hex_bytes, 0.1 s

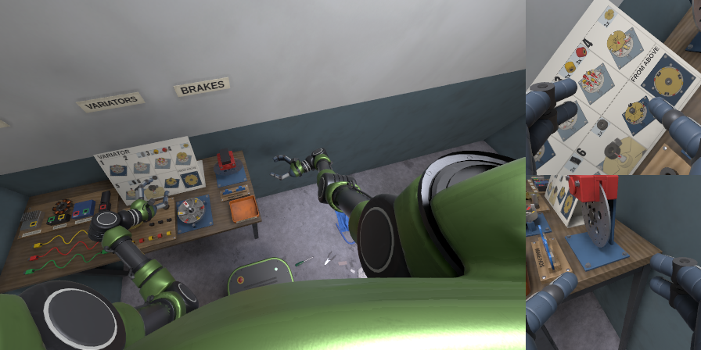R 61 825 523, -93 27 26, 23 -14 96, 66, tips 0 -42 145, 12 41 146, -12 41 146. L -451 721 349, 6 30 95, 63 73 -27, 65, tips 0 42 145, 12 -41 146, -12 -41 146. Base. Camera 952, 0 87 50, 100 0 0

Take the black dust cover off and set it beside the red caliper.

84A7DC8197888927E27978008008008008008008008008008358097F97DB6A27DE7A6800800800800800800800800800800800800
